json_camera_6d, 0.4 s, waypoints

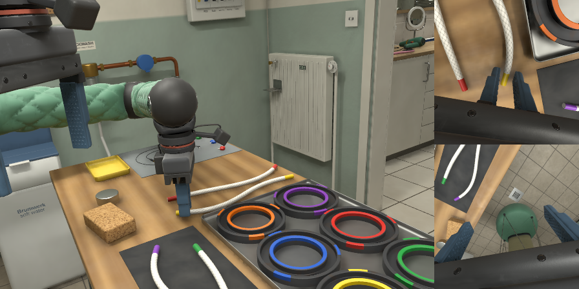R -171 12 368, 8 94 32, -26 33 -91, 110. L -63 121 726, 8 94 32, 0 32 -95, 21. Camera 363, -8 -94 -32
{"right": {"position": [-0.171, 0.012, 0.368], "rotation": [0.962, 0.016, -0.272, -0.261, 0.329, -0.907], "gripper": 0.110}, "left": {"position": [-0.063, 0.121, 0.726], "rotation": [0.997, -0.073, -0.027, -0.002, 0.324, -0.946], "gripper": 0.021}}

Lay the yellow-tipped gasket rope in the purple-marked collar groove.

{"right": {"position": [-0.171, 0.012, 0.368], "rotation": [0.962, 0.015, -0.272, -0.261, 0.330, -0.907], "gripper": 0.110}, "left": {"position": [-0.063, 0.122, 0.726], "rotation": [0.997, -0.072, -0.027, -0.002, 0.324, -0.946], "gripper": 0.016}}
